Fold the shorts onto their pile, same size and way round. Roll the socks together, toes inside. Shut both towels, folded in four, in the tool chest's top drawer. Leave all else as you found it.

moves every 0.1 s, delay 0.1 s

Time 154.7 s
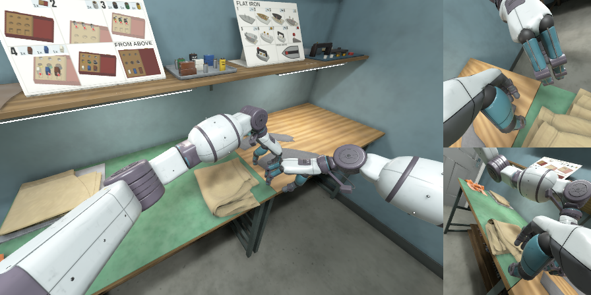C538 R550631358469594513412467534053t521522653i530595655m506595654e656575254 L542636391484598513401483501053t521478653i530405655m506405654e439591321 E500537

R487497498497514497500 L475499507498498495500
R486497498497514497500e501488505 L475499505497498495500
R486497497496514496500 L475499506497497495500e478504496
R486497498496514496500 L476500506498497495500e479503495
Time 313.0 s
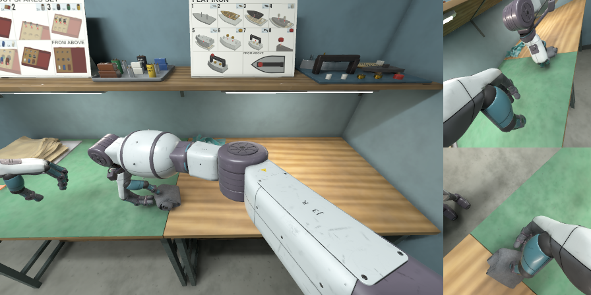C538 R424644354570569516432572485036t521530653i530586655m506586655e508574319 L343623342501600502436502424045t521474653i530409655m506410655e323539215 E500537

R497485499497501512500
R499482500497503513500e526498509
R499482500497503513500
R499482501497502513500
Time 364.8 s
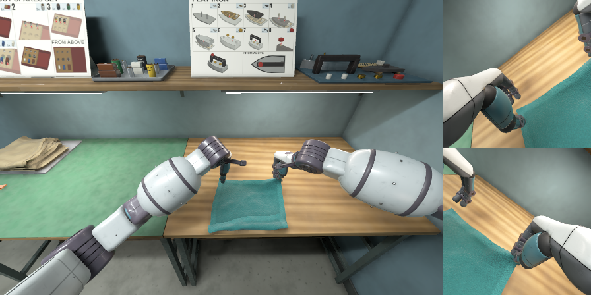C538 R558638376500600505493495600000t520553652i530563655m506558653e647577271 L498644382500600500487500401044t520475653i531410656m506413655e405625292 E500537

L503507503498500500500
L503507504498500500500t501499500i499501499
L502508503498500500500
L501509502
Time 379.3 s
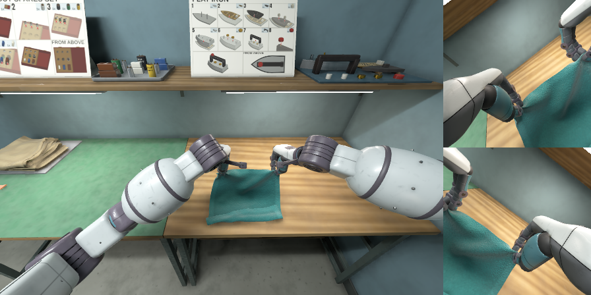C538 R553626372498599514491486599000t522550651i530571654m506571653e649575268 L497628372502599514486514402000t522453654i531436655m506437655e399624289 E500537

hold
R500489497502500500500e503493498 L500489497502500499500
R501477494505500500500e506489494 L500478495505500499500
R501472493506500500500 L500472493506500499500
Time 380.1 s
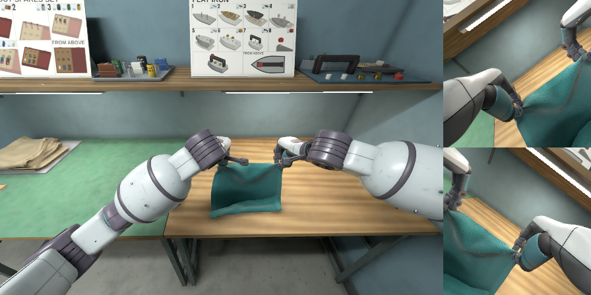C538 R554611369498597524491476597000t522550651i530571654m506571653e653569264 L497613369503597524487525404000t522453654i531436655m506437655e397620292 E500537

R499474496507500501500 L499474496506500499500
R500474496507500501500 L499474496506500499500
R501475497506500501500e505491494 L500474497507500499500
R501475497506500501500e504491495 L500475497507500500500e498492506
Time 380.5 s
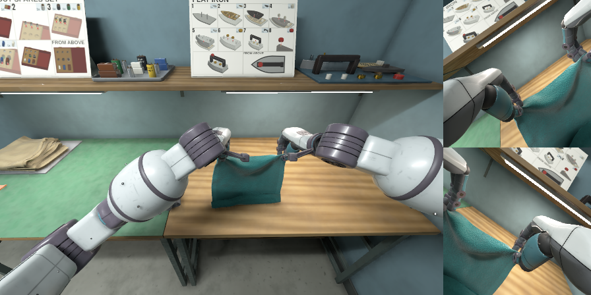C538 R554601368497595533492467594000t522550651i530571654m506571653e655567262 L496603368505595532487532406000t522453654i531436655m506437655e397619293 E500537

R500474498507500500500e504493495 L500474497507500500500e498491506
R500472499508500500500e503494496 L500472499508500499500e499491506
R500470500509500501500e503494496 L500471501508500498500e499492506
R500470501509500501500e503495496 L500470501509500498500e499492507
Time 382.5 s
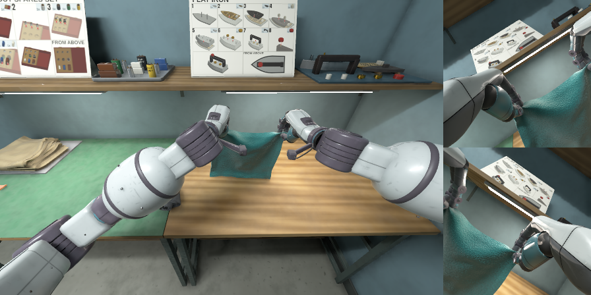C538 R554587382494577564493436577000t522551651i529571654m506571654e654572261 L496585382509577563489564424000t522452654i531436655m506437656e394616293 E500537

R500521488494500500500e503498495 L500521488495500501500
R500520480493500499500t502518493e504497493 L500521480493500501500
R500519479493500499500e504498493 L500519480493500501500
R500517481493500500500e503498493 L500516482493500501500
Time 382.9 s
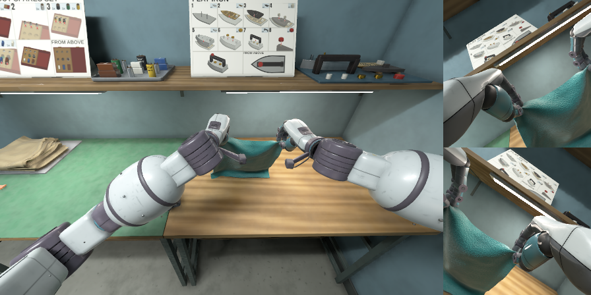C538 R554596378495580559493441580000t522551651i529571654m506571654e655572259 L497593379508580559489560421000t522452654i531436655m506437656e393619290 E500537

R500518483493500500500e503498494 L500518483493500501500
R500518483494500499500e502498495 L500518483493500501500
R500518483494500499500 L500519483493500501500
R500516483493500499500 L500516483494500501500
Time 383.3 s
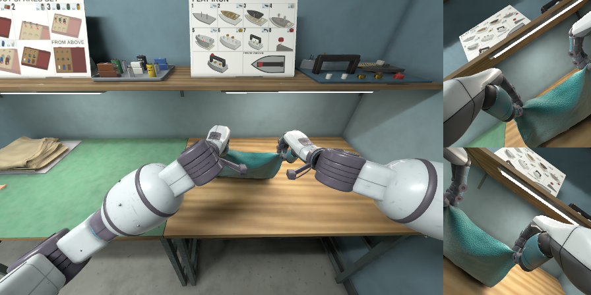C538 R554604370496586551493448585000t522550651i529571654m506570654e656572256 L496601370507586551488552415000t522453654i531436655m506437656e392622287 E500537

R499517482493500500500 L501518482494500501500
R499519481493500500500 L500519481493500501500
R500521480493500499500 L500520480493500501500e499504494
R500520479493500499500 L500521479493500502500
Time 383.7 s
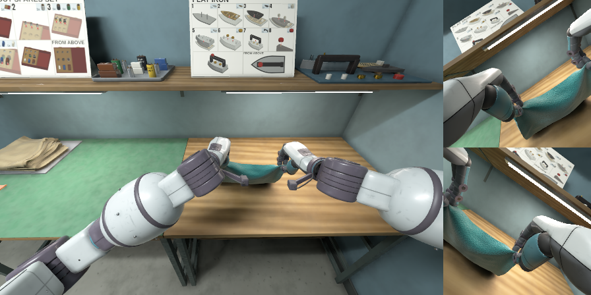C538 R554612362496590543492457590000t522550651i529571654m506570653e657572254 L497609362507590543487543411000t522453654i531436655m506437655e392625284 E500537

R500520479493500499500 L500520479493500502500
R500521479493500499500 L501520479492500501500
R500521479493500500500 L501521479492500501500
R500521479493500500500 L500521480493500501500
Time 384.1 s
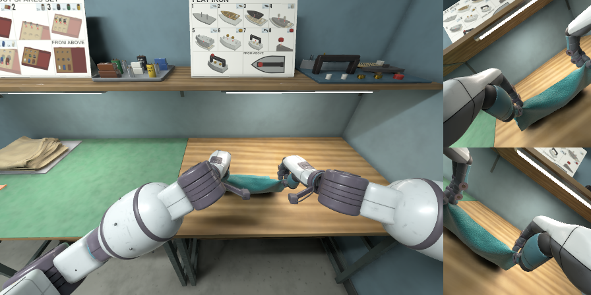C538 R554622352497594533492466594000t522550651i529571654m506570653e658572251 L497618353505594533487533407000t522453654i531436655m506437655e392628280 E500537

R500520479493500499500e502498497 L500520480493500501500e499505492
R500513486495500499500 L500514486
L500505495
R500501500 L500501500499500500500
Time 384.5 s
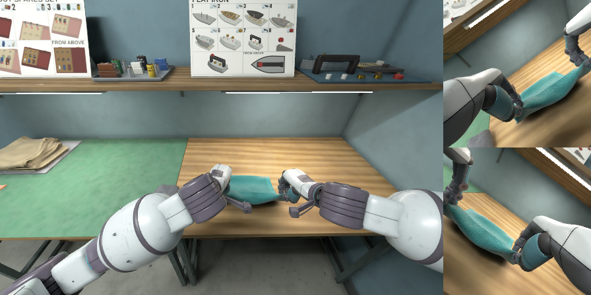C538 R554629344498597525492475596000t522550651i529571654m506570653e659572249 L497627344504597525486525404000t522453654i531436655m506437655e391631276 E500537

R500500501499500500500
R500500500
hold
hold
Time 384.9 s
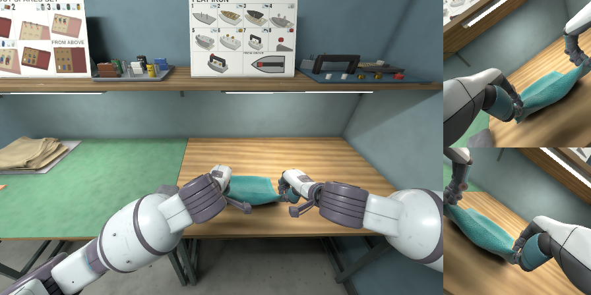C538 R554630344498597524492476597000t522550651i529571654m506570653e659572249 L497627344504597524486524404000t522453654i531436655m506437655e391631276 E500537

hold
R500500502 L500500502
R498500510 L497500512500499500500
R495500520500501500500 L495499522
R494501525 L494500527500499500500
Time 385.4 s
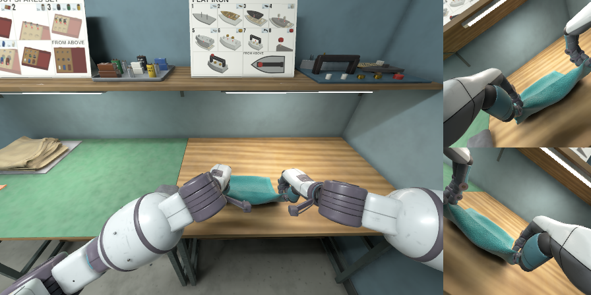C538 R554630346498597524492476597000t522550651i529571654m506570653e658573251 L496627346503597524487524404000t522453654i531436655m506437655e391631277 E500537

R494501525500501500500 L494501528500499500500e499493508
R495502522 L495503524500499500500e498494507
R496503519500501500500 L496504520500499500500e499496504
R497504517 L496505519
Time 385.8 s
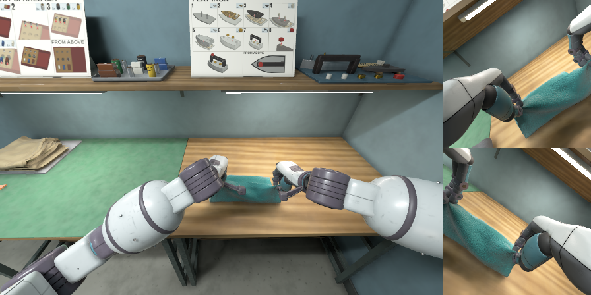C538 R551630356498597523493476597000t522550651i529571654m506570653e654576258 L494627357503597524488524404000t522453654i531436655m506437655e391628280 E500537

R496504517500501500500m500493497 L496506519499499500500
R497506517499501500500 L496507519
R497506517499501500500 L496507519
R497507517499501500500e492503513 L497509518499499500500
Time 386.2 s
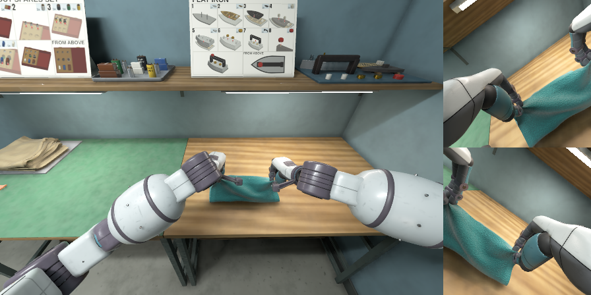C538 R550632363499597522494478597000t522550651i529571654m506570653e650580263 L492630366502597522489522403000t522453654i531436655m506437655e392627281 E500537

R498509517498501500500 L498512517498499500500
R498511517497501500500i500484494 L499513518497499500500
R499512516497501500500 L498513518497499500500e503497505
R498511517497500500500 L498513518497499500500e503496505
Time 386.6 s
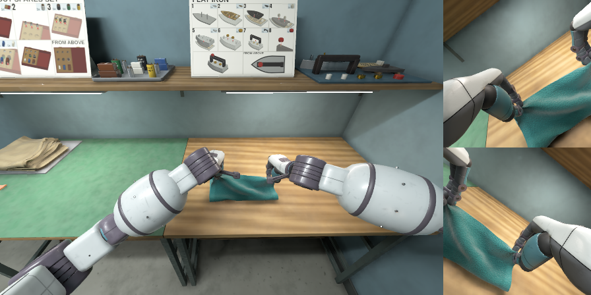C538 R549636371499598519496481598000t522550651i529571654m506570653e647581269 L491635374502598519491519402000t522453654i531436655m506437655e394627283 E500537

R499511517497500500500 L498513517497499500500e504498505
R499513515496501500500t502520492 L499516516496499500500
R500515513495501499500 L499518515495499500500
R500515513495500499500 L500518515495499500500
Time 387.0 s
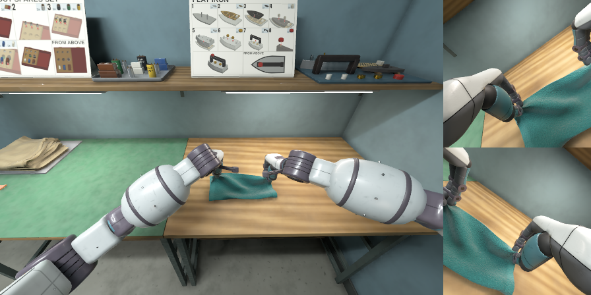C538 R548642378499599513497487599000t522549651i530570654m506570653e643584274 L490642381501599513492513401000t522453654i531436655m506437655e396626286 E500537

R500515512495500500500 L500518514495499500500
R500513509495500500500 L500515510496500500500
R500510505496500500500 L500511506496500501500
R500508503496500500500 L500510504496500501500
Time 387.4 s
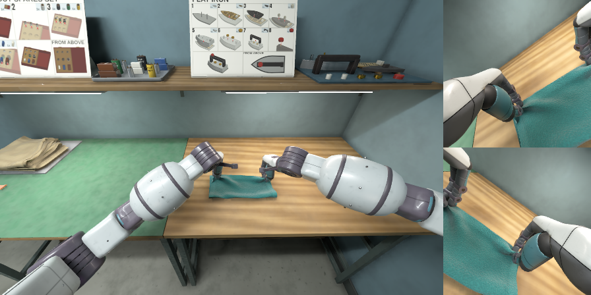C538 R548648382500600505497495600000t522549651i530570654m506570653e638585279 L490649386501600506493506400000t522453654i531436655m506438655e400626288 E500537

R500508503496500500500e496497507 L500509503496500500500
R500506502e497497505 L500506502
R500503501499500500500e499500501
hold
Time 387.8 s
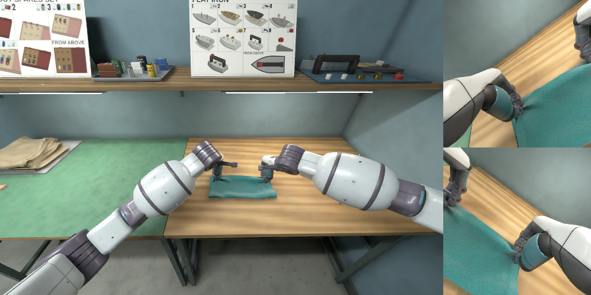C538 R548651383500600500497500600000t522549651i530570654m506570653e637585281 L490653387500600500493500400000t522453654i531436655m506438655e402626289 E500537

hold
R500501501t502517494i500487495m501495498 L500501502t502477491i498513494m501507495
R500501503t501506498i500495498m500500499 L500501504t501489496i499503498m500499498
R500501504t500493501i500504500m500506501 L500501505t500503499i500490501m500489500
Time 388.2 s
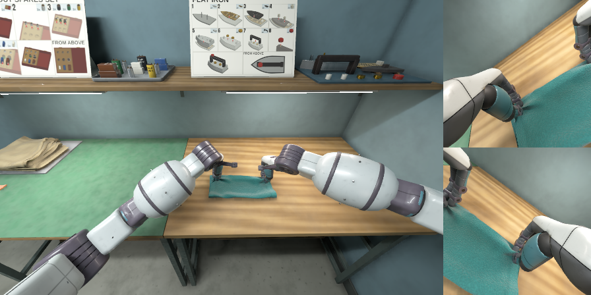C538 R548651384500600500497500600000t522549651i530570654m506570653e637585281 L490653388500600501493501400000t522453654i530436655m506438655e402626289 E500537

R501501504t499493502i500503501m500503501 L500501505t500499500i500498500m500497500
R500500504t499489502i500507501m500506501 L500500505t500503500i500497500m500495500
R500500505t499486502i500510501m500507501 L500499505t500506501i500495500m500494500
R500500505t500483501i500514500m500510500 L500500505t500511500i500489499m500490499
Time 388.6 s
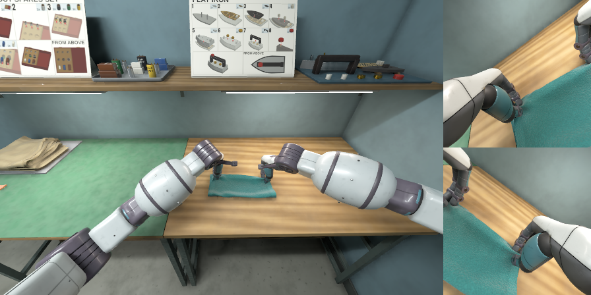C538 R548651385500600500497500600010t522544653i530573655m506574654e636585282 L490653390500600500493500400001t521453653i530431655m506431655e403625290 E500537

R500500505t500493501i500501500m500499500 L500500505t500504500i500497500m500499500
R500500504t500494500i500499500m500500499 L500499504t500505500i500498500m500499500
R500499503t500495500i500499500m500502500 L500498504t500506500i500498500m500498500
R500498503t500491499i500506500m500508500 L500498504t500510500i500493500m500493500
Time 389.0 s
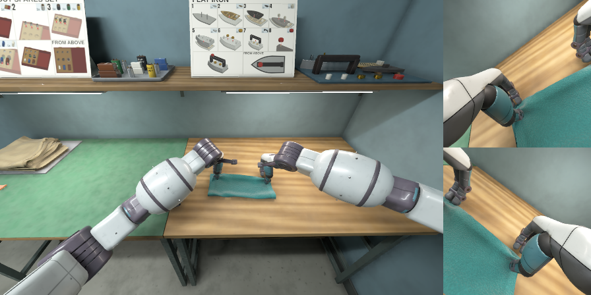C538 R548651387500600500497500600028t521531654i530581655m506579654e635585283 L490653392500600500493500400015t521460653i530425655m506426654e404625291 E500537

R500497503t500498499i500502499m500503500 L500497503t500501500i500498500m500498500
R500491502t500497499i500503500m500503500 L500491501t501500500i500497500m500497500e499494505
R500483500t500499500i500505500m500505500 L500483500t500501500i500496500m500495500e498492507
R500479499t500497500i500509500m500509500 L500479499t500506500i500492500m500491500e499492507
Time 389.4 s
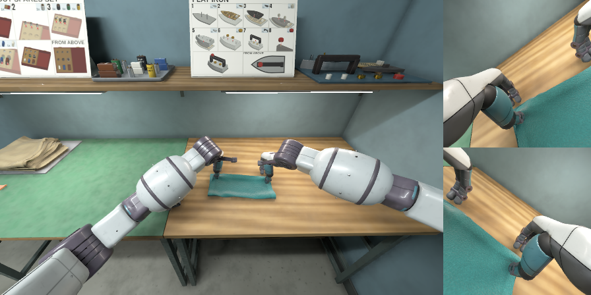C538 R548649388500600500497500600038t521526653i530584654m506584654e635585283 L490651393500600500493500400024t521465653i530421654m506421654e404623292 E500537

R500481499i500508500 L500481498t500509500i500490500m500490500
R500488500 L500487499m500493500
hold
R500500500
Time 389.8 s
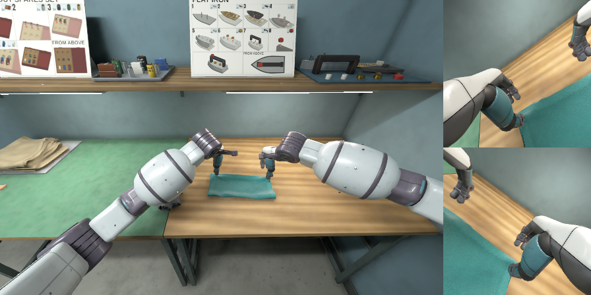C538 R548641388500600500497500600050t521523653i530593655m506593654e636582284 L490643392500600501493501400043t521474653i530410654m506410654e403621295 E500537

hold
R500499499500499500500 L498499499
R501498498501493500500 L489494493501502500500
R503496496501487500500 L480489487502504500500
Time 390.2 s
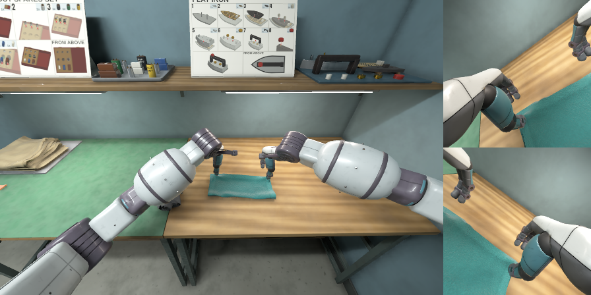C538 R548641388500600500496500600050t521523653i530593655m506593654e636582284 L490643392500600500493501400044t521474653i530410654m506409654e403621294 E500537

R504495495501484500500 L475486484503504500500
R503494495501484501500e511489491 L474485483502504499500
R504495495501484501500e510489492 L475486484502505499500
R504496496501484501500e510489492 L475486484502505500500
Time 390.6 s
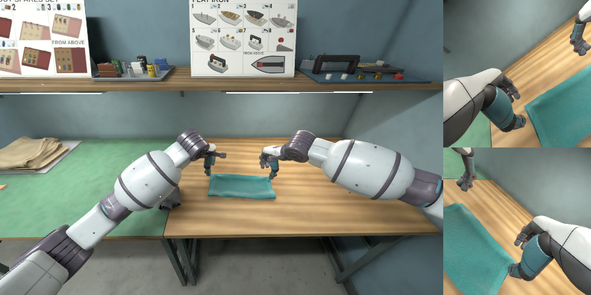C538 R549639386500600502474498597050t521523653i530593655m506593654e640579280 L480637386501600504487504401044t522474653i530410654m506409654e392620289 E500537

R503497495501484501500e508492493 L475486484502505500500
R504495496501484501500 L475486484502505499500
R503497495500484501500 L473489484502504499500
R502500495500484500500 L472491483503504499500e467489477
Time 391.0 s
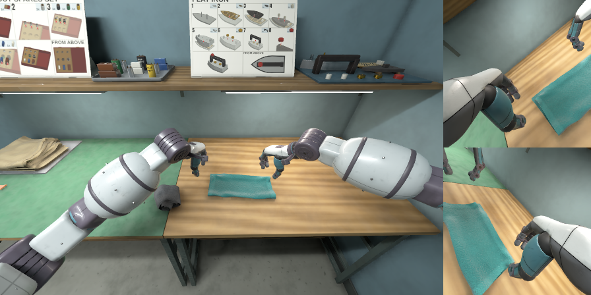C538 R551637384499600503452496587050t521523653i530593655m506593654e644575277 L469631379502600508480509402045t522474653i530410654m506409654e378617281 E500537

R502501496500483500500 L471492483503504499500
R502500496500483501500 L471492483502505499500
R502500496500483501500 L471492483502505499500
R501500496500483501500 L471492482502505499500
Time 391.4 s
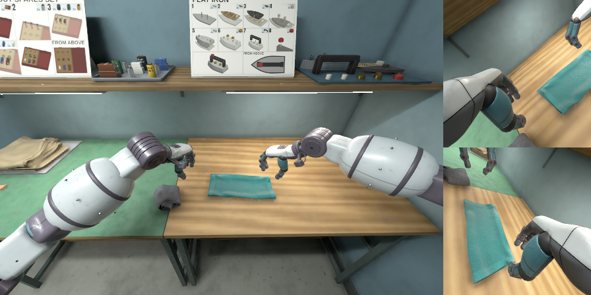C538 R552637382497600503431496572050t521523653i530593655m506593654e645573276 L457627372504599513473513405045t522474653i530410654m506409654e364613270 E500537

R501500496500483501500 L471492482502504499500
R501501496500483500500 L471492483502504499500
R501502497500483500500 L469496485502504499500
R501503497500483500500 L466499488501503500500
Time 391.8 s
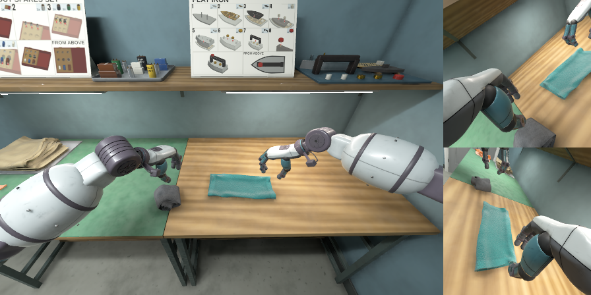C538 R552637380496600503413495549050t521523653i530593655m506593654e644575277 L443623364506598517466518408045t522474653i530410654m506409654e347603253 E500537

R501503498500483500500e493503509 L465501489500503500500e472471470
R500503498499483501500 L465500489500503499500
R500503498499483501500 L465500489501503499500
R500504497500483500500 L466501489501503499500
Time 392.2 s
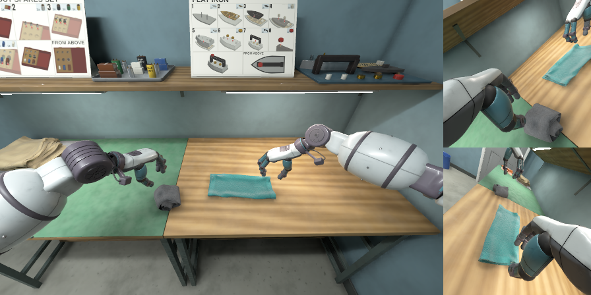C538 R552638379494600502404493528050t521523653i530593655m506593654e641576280 L429623359507598518463519409045t522474653i530410654m506409654e338594243 E500537

R500503497500483500500 L466500489501503499500
R500503498499484500500 L468500489
R500502499499490500500 L479500494500501500500
L493501498
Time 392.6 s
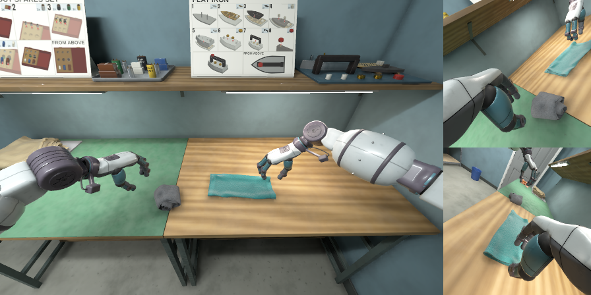C538 R552640378493600501400493503050t521523653i530593655m506593654e637579284 L415623354509598519459521411045t522474653i530410654m506409654e329578230 E500537

hold
hold
hold
hold
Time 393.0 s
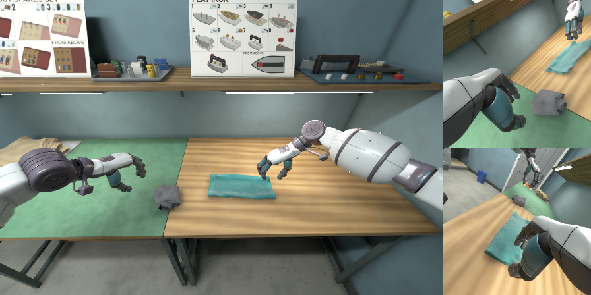C538 R552640377493600500400493500050t521523653i530593655m506593654e636579285 L413623354509598519459521411045t522474653i530410654m506409654e328576229 E500537

R498508498500501500500e502500498
R497515497500503501500e502503496
R497518496500503502500e502507494
R497516496501503503500
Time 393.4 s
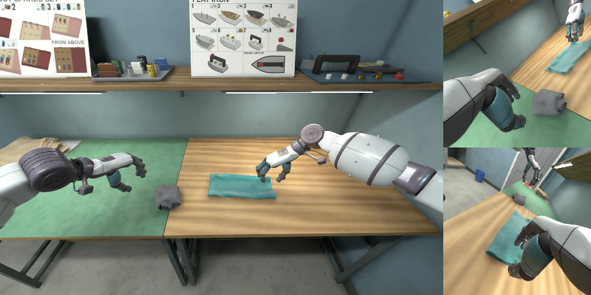C538 R551644377492600500400492503050t521523653i530593655m506593654e637580284 L413623354509598519459521411045t522474653i530410654m506409654e328576229 E500537

R498516497
R500513499
R500513500
R500512500
